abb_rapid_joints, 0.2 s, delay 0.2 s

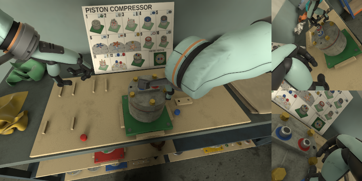R joints 130 61 -97 135 105 -98 145, 444 -102 161, 0 0 -100, 98 -21 0, 12, tips 14 22 90, 14 57 91, 6 36 59. L joints 123 89 -88 128 133 -60 14, 426 144 223, -1 0 -100, -44 90 1, 11, tips 15 -23 91, 14 -56 92, 5 -37 62. Torso joints 156. Base. Head -1 37. Camera 205 -1 461, 63 -1 -78, -2 -100 0
T_ROB_R: MoveAbsJ [129.9,60.8,-96.8,134.6,104.9,-97.9,144.5], vmax, fine, tool0;
T_ROB_R: g_MoveTo 11.8;
T_ROB_R: Set_thumb [13.6,21.9,90.4];
T_ROB_R: Set_index [14.3,56.6,91.4];
T_ROB_R: Set_middle [5.5,36.0,59.5];
T_ROB_L: MoveAbsJ [122.8,89.3,-87.7,127.8,132.6,-59.6,14.3], vmax, fine, tool0;
T_ROB_L: g_MoveTo 11.3;
T_ROB_L: Set_thumb [14.8,-22.6,90.7];
T_ROB_L: Set_index [14.3,-56.1,91.8];
T_ROB_L: Set_middle [5.2,-36.8,62.2];
Set_torso [155.8];
Set_base [0.0,0.0,0.0];
Set_head [-1.0,37.0];

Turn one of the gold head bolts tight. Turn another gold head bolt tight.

T_ROB_R: MoveAbsJ [125.1,65.1,-92.7,136.1,99.2,-93.1,131.2], vmax, fine, tool0;
T_ROB_R: g_MoveTo 10.9;
T_ROB_R: Set_thumb [13.8,23.1,90.0];
T_ROB_R: Set_index [14.3,56.4,91.8];
T_ROB_R: Set_middle [5.5,36.9,61.8];
T_ROB_L: MoveAbsJ [122.9,89.1,-87.7,127.8,132.5,-59.6,14.5], vmax, fine, tool0;
T_ROB_L: g_MoveTo 11.6;
T_ROB_L: Set_thumb [15.1,-22.1,90.6];
T_ROB_L: Set_index [14.0,-56.0,91.7];
T_ROB_L: Set_middle [5.2,-36.9,62.4];
Set_base [0.0,-0.2,0.0];
